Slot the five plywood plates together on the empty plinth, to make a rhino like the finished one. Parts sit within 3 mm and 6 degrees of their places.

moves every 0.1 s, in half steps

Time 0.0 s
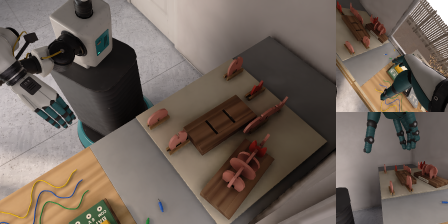C559 R413666353500600500585500448096t515488623i521606624m504606625r487607622l472604602e330667378

R503494504
hold
Ri501500500r500489501l500498501
Ri502500500m501500500r500458494l502476507
R500494502m502500500r502437467l506446496
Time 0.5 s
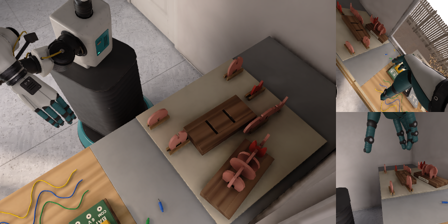C559 R413665353500600500585500448096t515488623i522605624m504606625r487578620l473590608e330667378

Rm502500500r503449447l507439468
Ri501500500r502476456l504462454
Rr501496479l502488463
Rl500500483
Rr500501495l501500494
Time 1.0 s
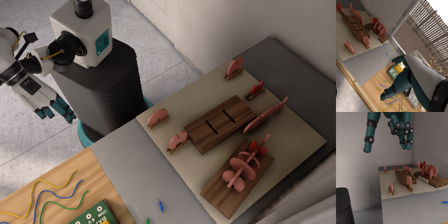C559 R413665353500600500585500448096t515488623i524605624m506606625r490539570l478539561e330667378

B500503500
B501511498
Rr500500499 B501522497
B502533495
B502544494
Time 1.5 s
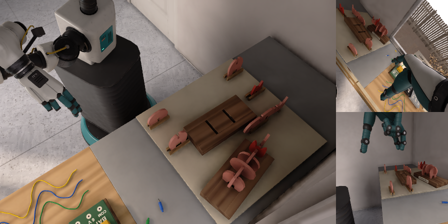C559 R417666361500600500585500447096t515488623i524605624m506606625r490540566l479539559e334666386

B503552492
B503559492
B504564491
B504567490
B504568490
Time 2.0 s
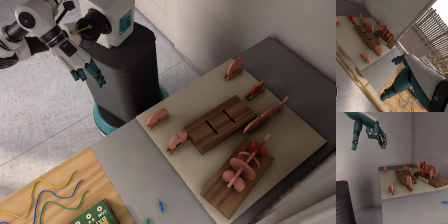C559 R432665388500600500583500444096t515488623i524605624m506606625r490540566l479539559e349667413

B504569490
R503494504 B504566491
B503561491
B503556492
B503548493
